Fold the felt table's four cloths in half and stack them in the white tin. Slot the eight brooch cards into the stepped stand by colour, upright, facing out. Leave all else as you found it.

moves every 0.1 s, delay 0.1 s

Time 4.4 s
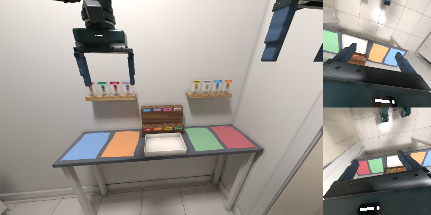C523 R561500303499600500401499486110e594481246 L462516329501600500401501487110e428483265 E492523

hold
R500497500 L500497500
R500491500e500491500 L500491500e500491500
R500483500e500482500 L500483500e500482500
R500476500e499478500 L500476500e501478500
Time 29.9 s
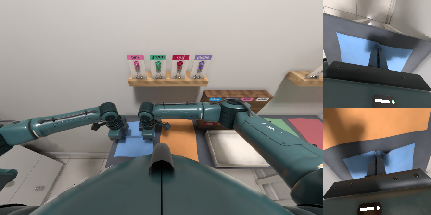C548 R483636316500600500500500400003e557570306 L447636317500600500500500600003e383566279 E500548

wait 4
R501501501 L499500500
R501497501 L499497500
R500491501 L499491500
R500486500 L499485500
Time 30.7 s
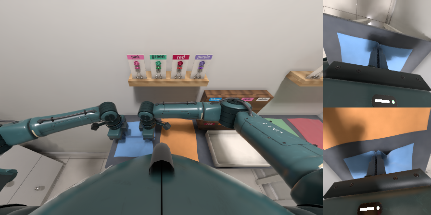C548 R483635316500600500500500400003e558569305 L447635316500600500500500600003e383566279 E500548

R501483499 L499482500
R501481500 L500481500
R501480501 L500480500
R500480500 L499479500
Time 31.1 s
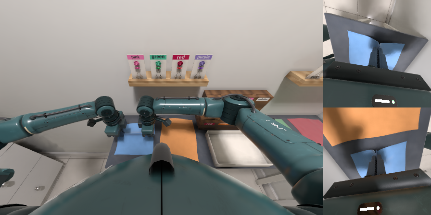C548 R484627316500600500500500400003e558566307 L447627316500600500500500600003e382563279 E500548

R500480500 L499480500
R500480500 L499480500
R501481499 L499480499
R501481499 L499480498
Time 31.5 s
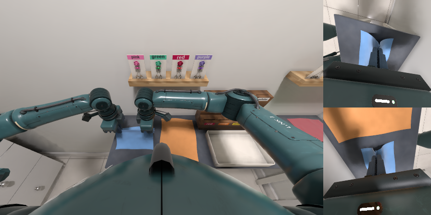C548 R483618316500600500500500400003e559563308 L447618316500600500500500600003e381560279 E500548

R501480498 L499480498
R500480498 L499480498
R501480498 L499480497
R501480497 L499480496
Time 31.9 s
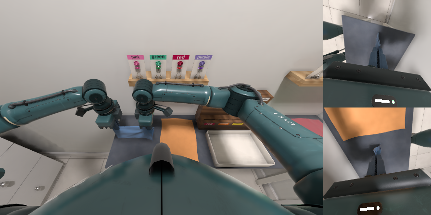C548 R483609315500600500500500400003e559559309 L447609315501600500500500600003e380557280 E500548

R501480496 L499480496
R500480496e499487503 L499481497
R500482497 L499483497
R501485498 L499485497
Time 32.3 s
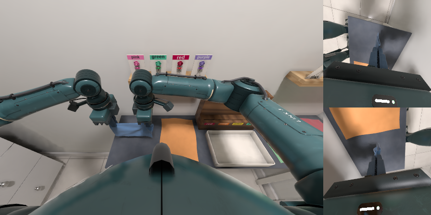C548 R483600314500600500500500400003e559554310 L447600314501600500500500600003e380553280 E500548

R501489498 L499489498
R501492498 L500492499500500501500
R500496499
L499499500
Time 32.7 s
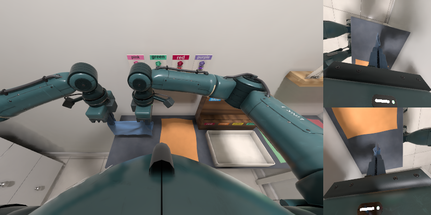C548 R483596313500600500500500400003e558552311 L447595313500600500500500600003e380551281 E500548

hold
hold
hold
hold
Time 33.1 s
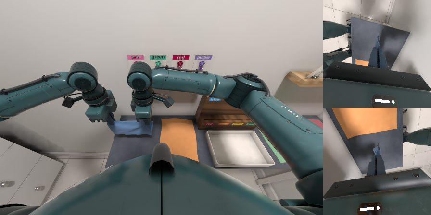C548 R483595313500600500500500400003e558551311 L447595313500600500500500600003e380551281 E500548

hold
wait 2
B500498500
B500494500
B500489500
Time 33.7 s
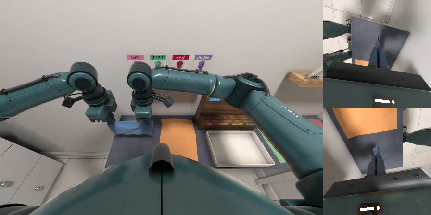C548 R483595313500600500500500400003e558551311 L447595313500600500500500600003e380551281 E500548

B500485500
B500480500
R501501500 B500476500
B500472500
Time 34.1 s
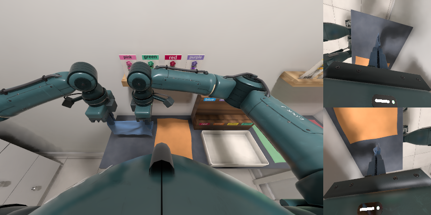C548 R483595313500600500500500400003e557551311 L447595313500600500500500600003e378551281 E500548

B500469500
B500466500
B500465500
B501465500
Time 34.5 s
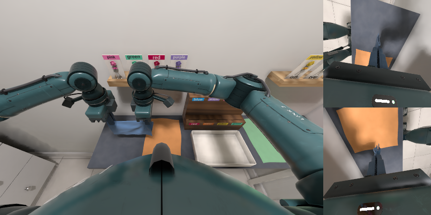C548 R483595313500600500500500400003e556551311 L447595313500600500500500600003e378551281 E500548

B501465501
B500465501
B500465500
B500467500
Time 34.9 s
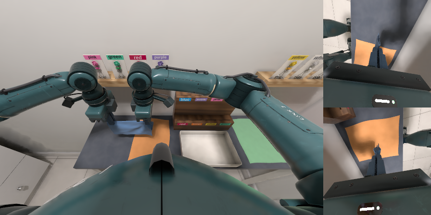C548 R483595313500600500500500400003e556551311 L447595313500600500500500600003e378551281 E500548

B500469500
B500473500
B500476500
B500480500
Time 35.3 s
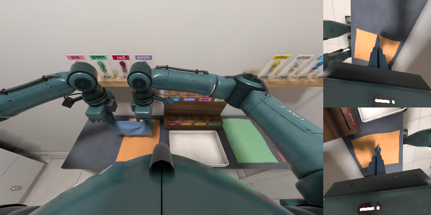C548 R483595313500600500500500400003e557551311 L446595313500600500500500600003e378551281 E500548

B500484500
B501490500
B500495500
hold
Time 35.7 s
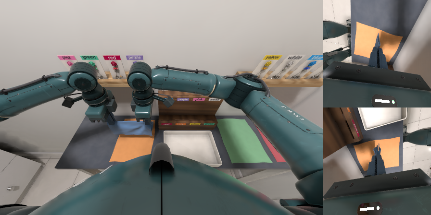C548 R483595313500600500500500400003e558551311 L446595313500600500500500600003e379551281 E500548

hold
hold
hold
R500500500 L500500500500500500500
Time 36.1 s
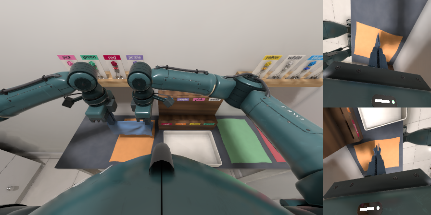C548 R483595313500600500500500400003e558551311 L447595313500600500500500600003e380551281 E500548

hold
hold
hold
hold
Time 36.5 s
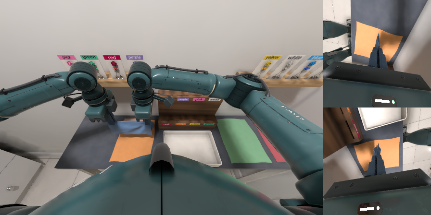C548 R483595313500600500500500400003e558551311 L447595313500600500500500600003e380551281 E500548

hold
hold
hold
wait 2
R505501500 L504501500
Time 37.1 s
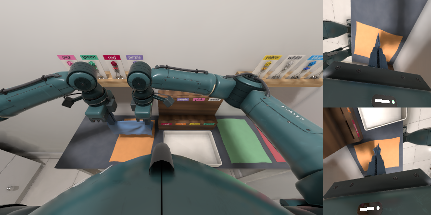C548 R483595313500600500500500400003e558551311 L447595313500600500500500600003e380551281 E500548

R510501500 L510501501
R516500501 L516500501
R521500501 L521500501
R526500501 L525500502
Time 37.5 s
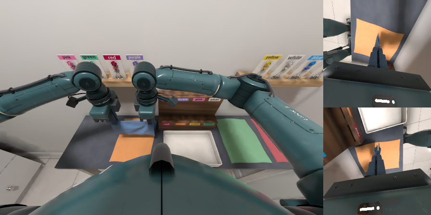C548 R487595313500600500500500400003e562551311 L451595313500600500500500600003e382552284 E500548

R529500502 L529500502
R531500502 L530500502
R531500501 L530500502
R531500501 L530500501
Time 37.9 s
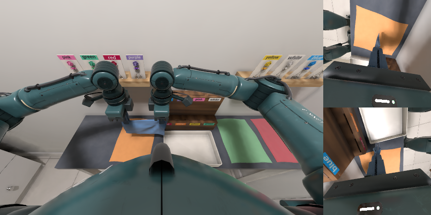C548 R500595314500600500500500400003e574552308 L463595314500600500500500600003e392554293 E500548

R531500502 L531500501e525494519
R531500502 L530500502e524487518
R531499502 L530500502e525492516
R530499502 L530500502
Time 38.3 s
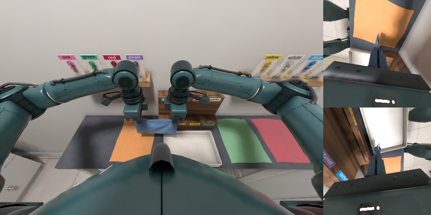C548 R513595315500600500500500400003e587552304 L476595315500600500500500600003e404552301 E500548

R531500502 L530500502
R531500501 L530500502
R530500501 L530500501
R530500502 L530500501
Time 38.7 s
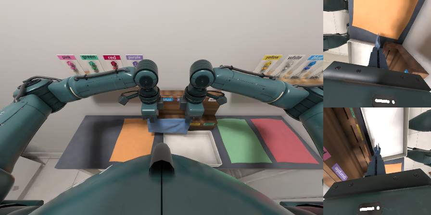C548 R526595315500600500500500400003e599551297 L490595316500600500500500600003e416552307 E500548

R530500502 L530500502
R531500502 L530501502
R530502503 L530502503
R529507504e520494480 L528507504
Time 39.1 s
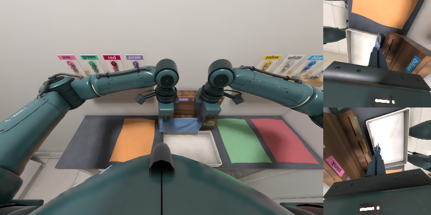C548 R540595316500600500500500400003e609550289 L503595316500600500500500600003e429552310 E500548

R526512504e516497482 L525512505
R516516503 L516517503
R508520502 L507521502
R502517501 L502518501
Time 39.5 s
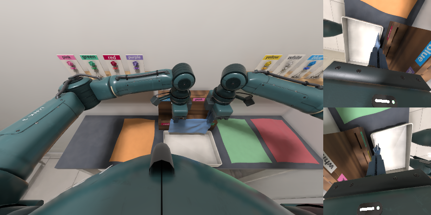C548 R550600318500600500500500400003e616550281 L513599318500600500500500600003e439553311 E500548

R500512500 L500513501
R500507500
R500502500 L499502500499500500500
hold
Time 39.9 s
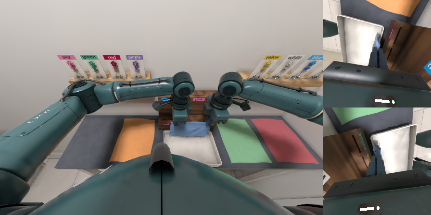C548 R551606318500600500500500400003e616552281 L514605318500600501500499600003e440556310 E500548

L500501500500500500500
hold
hold
hold
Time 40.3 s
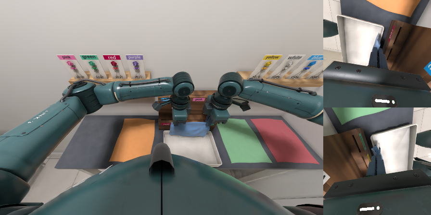C548 R550606318500600500500500400003e616552281 L514605318500600500500500600003e440556310 E500548

hold
hold
hold
hold
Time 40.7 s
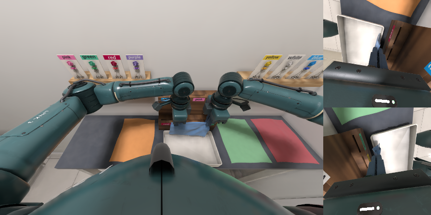C548 R551605318500600500500500400003e616552281 L514605318500600500500500600003e440556310 E500548

hold
R500502499501500500500 L500502499
R500504498 L500504497
R501506496501500500500 L500506496501500500500
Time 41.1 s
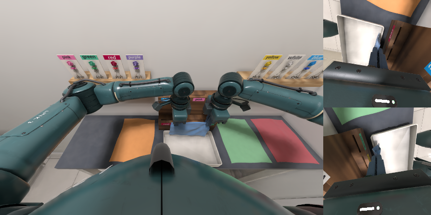C548 R550606318500600500500500400003e616552280 L514606318500600500500500600003e440557310 E500548

R501508495 L499508495
R500510493502500500500 L499510493502500500500
R500510492503500500500 L499511492502500500500
R500509490503500499500 L500510490502500500500
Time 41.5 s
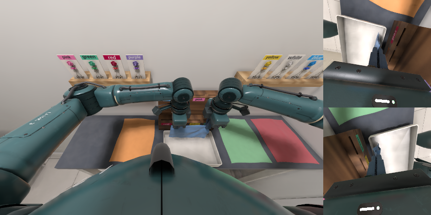C548 R551609315500600502500502400003e617553279 L514609315500600502500498600003e439559310 E500548

R501509489502500499500 L500509489503500500500
R500508489503500500500 L500509489503500500500e500500500
R500508489503500500500 L500508488503500500500e500500500
R501509488503500500500 L499508489503500500500e501503499
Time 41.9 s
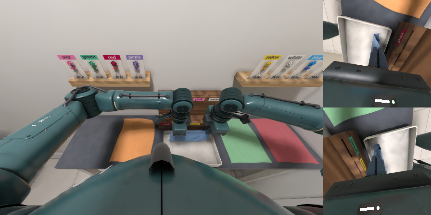C548 R550613311500600507500507400003e619555276 L514614311501600506500494600003e439560309 E500548

R500509489503500500500 L500509489502500500500e501506498
R500509490502500500500 L500509489502500501500
R501509490502500500500 L500509489503500501500
R501510489503500500500 L499509489503500500500
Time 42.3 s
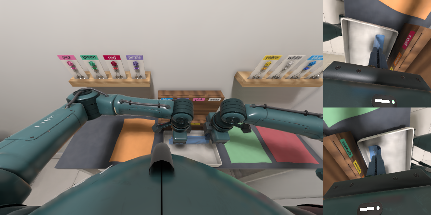C548 R550617306500599510500510401003e620556273 L514617306500600510500490600003e439562308 E500548

R500510489503500500500 L499510490503500500500
R500509490503500500500 L499510490502500500500
R500510490 L500510490502500500500
R501510490502500499500 L500510490502500500500
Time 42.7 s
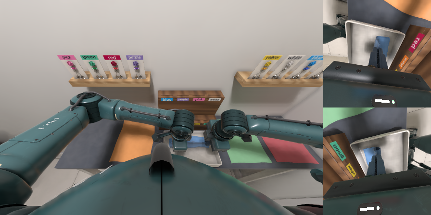C548 R550621301500599515500515401003e622558269 L514622301500599514501486599003e440565308 E500548

R501510491502500499500 L500511490502500500500
R500511491502500500500 L500511490502500500500
R500511491502500500500 L499511491502500500500
R500511490502500500500 L499511491502500500500
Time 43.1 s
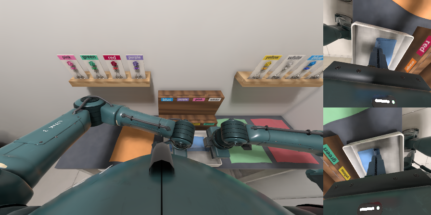C548 R550626297500598517500517402003e622560267 L514626297500599517501483599003e441568306 E500548

R500511491502500500500 L500511491502500500500
R501510492502500500500 L500510492
R501508493 L499508493501500501500
R500506495 L499506495
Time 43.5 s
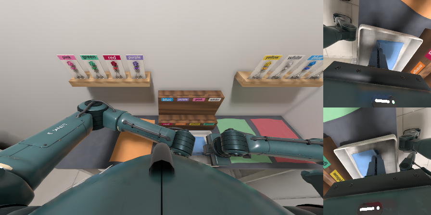C548 R550631293500598520500520402003e622562265 L514631293501598520501480598003e442571305 E500548

R500505497501500499500 L500505497501500500500
L500503498
hold
R501501500
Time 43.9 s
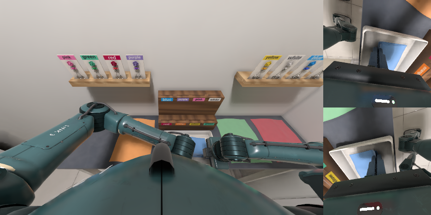C548 R550633292500598521500521402003e622563264 L514633291500598521501479598003e443572304 E500548

hold
R501501500500500500523 L500500501500500500523
hold
hold
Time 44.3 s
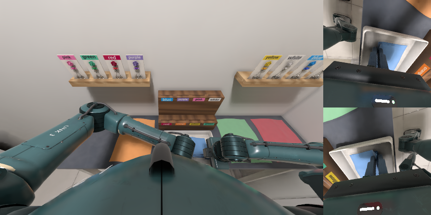C548 R551633291500598521500521402013e622563264 L514633291500598521501479598009e443572304 E500548

L500499500
hold
hold
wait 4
R499496499 L500497499
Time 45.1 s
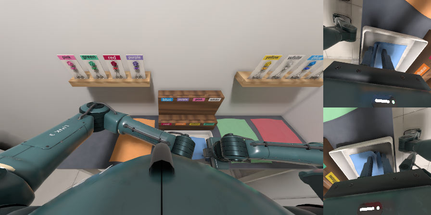C548 R551633291500598521500521402026e622563264 L514633291501598521501479598026e443572304 E500548

R499492499499500500500 L500493499499499500500
R500488499498500501500 L500488499498499501500
R500485499497500501500 L500484499498500501500
R500481501496500500500 L500481501497500500500
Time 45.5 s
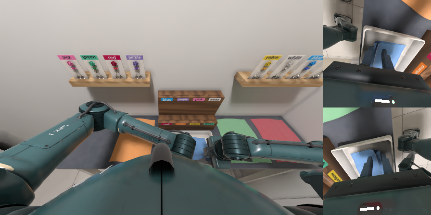C548 R550630291500598520500520402026e623562264 L514630291500598519500481598026e443571305 E500548

R499479504495500500500 L500479504495500500500
R499480508494501500500 L499479508494500500500
R500481510494500500500 L499481510495500500500
R500482509495500500500 L500483510495500500500
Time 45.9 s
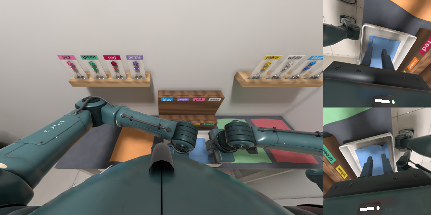C548 R550621293500599513499513401026e623558267 L514621293500599513500487599026e442568307 E500548

R500484508496500500500e499490508 L500485508496500500500
R501489506497500500500 L500489505497500500500
R500493504498500500500 L500492504498500500500
R500496502
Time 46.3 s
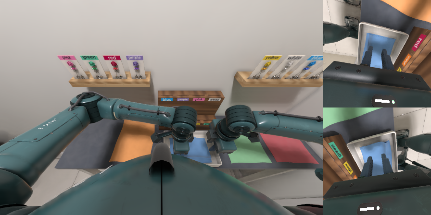C548 R551614296500600506499506400026e622555270 L514615296500600506500494600026e440565308 E500548

hold
L500500500
hold
R499500500 L499500500
R494500501499500500500 L495500501499500500500
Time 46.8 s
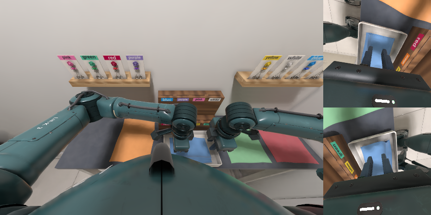C548 R551613297500600506499506400026e622554270 L514614297500600506500494600026e440564308 E500548

R488500503499500500505 L488499503499500500504
R481499505 L480499506
R474499507499501500508 L474499508499501500505
R469499508 L469498508
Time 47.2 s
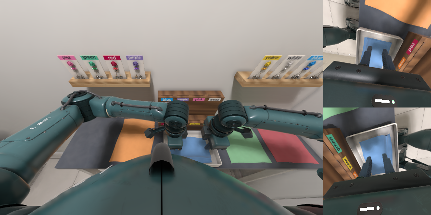C548 R544613298500600504499504400034e618556276 L507613299500600505500495600034e435564308 E500548

R465498509499501500504 L465498509499501500503
R463498509 L463498510
R463498509499501500504 L463498510499500501505e462490492
R463498509 L463498510498500501500
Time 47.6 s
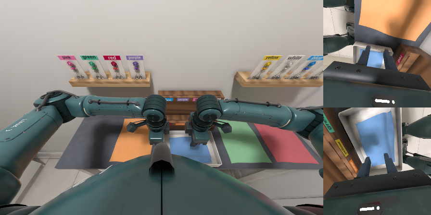C548 R529612302500600503498503400042e605561289 L492612303500600503502497600042e419562305 E500548

R463498509499500500504 L463498510498501500504
R463499509498500500500 L463498510499501500500
R464499509499501501504 L464499510499501501503
R464501509499501501500e466500515 L464501511
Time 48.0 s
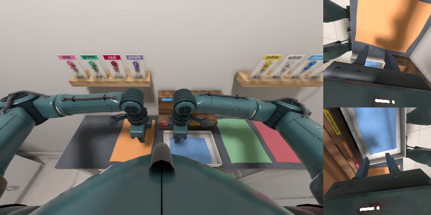C548 R513612306501600500497500400050e589564299 L476611307500600501503499600050e403558299 E500548

R463504509 L464504511499501500500
R464508509500501500500 L464508510
R466511509 L465511510
R467514509 L466513511500501501500
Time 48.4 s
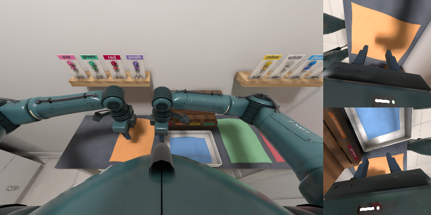C548 R496614310501600500496500400050e573565305 L459614312500600500504500600050e389556290 E500548

R468516509500501501500 L468516510
R472522508 L473522509
R479528506 L479527507
R488530504 L488530504500500500500
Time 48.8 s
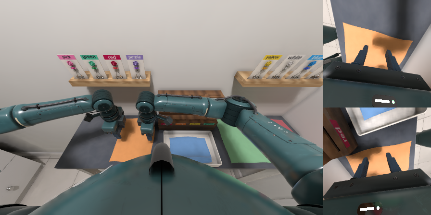C548 R483623314500600499495499400050e560568306 L446622316500600499505501600050e382556282 E500548

R496527501 L496528502
R500522500 L500521501
R500515500 L500514499
R500508500500500500500 L500508499
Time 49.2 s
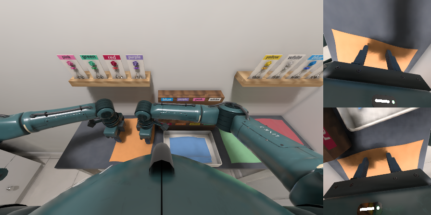C548 R481634315500600500495500400050e556573304 L444633317500600499505501600050e381560280 E500548

L500503500
hold
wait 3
R500500500 L500500500
R500502500 L500502500
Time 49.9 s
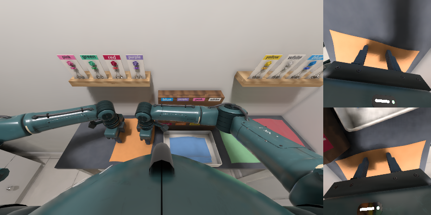C548 R481635315500600500495500400050e556574303 L444634316500600499505501600050e382561280 E500548

R500503500 L500503500
R500503500 L500503500
R500503500 L500503500
R500504500 L500503500
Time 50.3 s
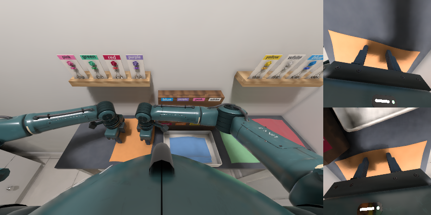C548 R481636315500600500495500400050e556574303 L444636316500600500505500600050e382561280 E500548

L500503500
L500504500
L500504500
R500503500
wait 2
